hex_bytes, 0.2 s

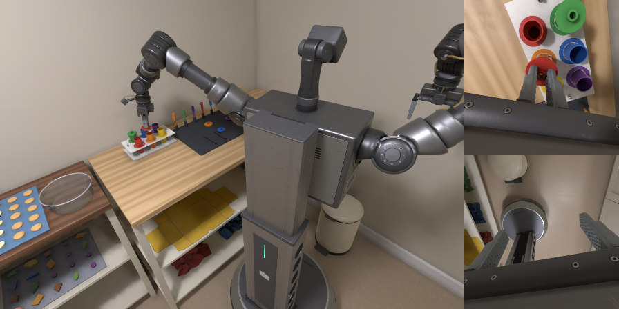R 686 482 810, 0 100 0, 78 0 -63, 110. L -477 597 1113, -16 99 -3, -15 0 99, 15. Base. Camera 754, -4 59 81, 100 7 0

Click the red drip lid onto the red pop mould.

80080080080080080000090F73C88880C80279BEB9800800800
